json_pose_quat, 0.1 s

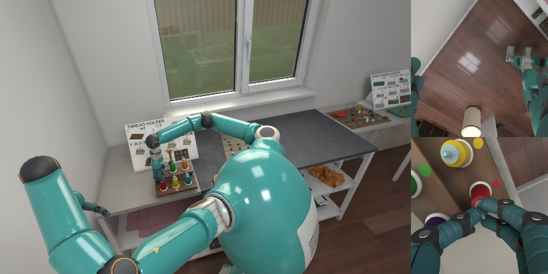R 510 52 106, 0 1 -100, -46 89 1, 0, tips 0 -6 143, 12 10 146, -12 9 147. L 316 484 357, 0 0 -100, 0 -100 0, 126, tips 0 75 145, 12 -74 147, -12 -74 147. Base. Camera -195 528 892, 52 -65 -56, -80 -60 -6
{"right": {"position": [0.510, 0.052, 0.106], "rotation": [0.001, -0.236, 0.972, 0.007], "gripper": 0.000, "thumb": [0.000, -0.006, 0.143], "index": [0.012, 0.010, 0.146], "middle": [-0.012, 0.009, 0.147]}, "left": {"position": [0.316, 0.484, 0.357], "rotation": [0.001, 1.000, 0.000, 0.001], "gripper": 0.126, "thumb": [0.000, 0.075, 0.145], "index": [0.012, -0.074, 0.147], "middle": [-0.012, -0.074, 0.147]}, "base": [0.000, 0.000, 0.000]}

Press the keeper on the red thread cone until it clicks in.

{"right": {"position": [0.510, 0.050, 0.105], "rotation": [0.001, -0.236, 0.972, 0.002], "thumb": [0.000, 0.000, 0.140], "index": [0.012, 0.003, 0.143], "middle": [-0.012, 0.002, 0.143]}}
